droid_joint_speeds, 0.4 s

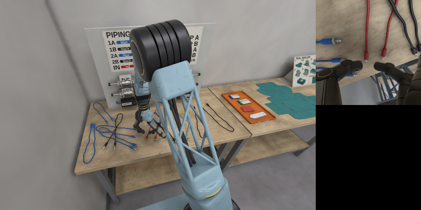R joints -20 29 -14 113 11 56 120, 571 96 49, -29 0 -96, -49 -86 15, 26, tips 0 -26 158, 30 125 157, 0 23 160, -30 122 159. Torso joints 469. Base. Head -16 40. Camera 21 180 750, 74 -21 -64, -28 -96 0

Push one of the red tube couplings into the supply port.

[0.17, 0.21, 0.08, -0.15, 0.17, 0.24, -0.15, 0.83, 0.000, 0.000, 0.000, 0.000, 0.000, 0.000, 0.000, 0.000, 0.000, 0.000, 0.000, 0.000, 0.000, 0.000, 0.000, 0.000, 0.00, 0.00]
